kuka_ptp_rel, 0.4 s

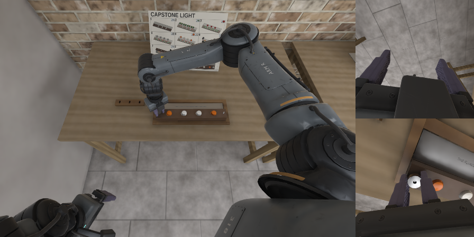R joints 85 45 -103 90 -74 -4 -26, 508 -291 897, 0 -1 -100, -33 -94 1, 25. L joints 140 21 -132 134 -45 21 -155, 340 120 1077, 0 0 -100, 20 -98 0, 94. Torso joints 454. Base. Head -52 63. Camera 199 -50 1567, 28 -36 -89, -79 -62 0

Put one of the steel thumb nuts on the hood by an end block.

R: PTP_REL {A1 -1.25, A2 -0.12, A3 0.96, A4 -0.52, A5 -0.18, A6 -0.87, A7 43.84}
R: GRIP(0.0)
L: PTP_REL {A1 -0.64, A2 -0.24, A3 -0.28, A4 -0.03, A5 0.16, A6 -0.78, A7 -0.01}
SET_torso({t1 4.6})
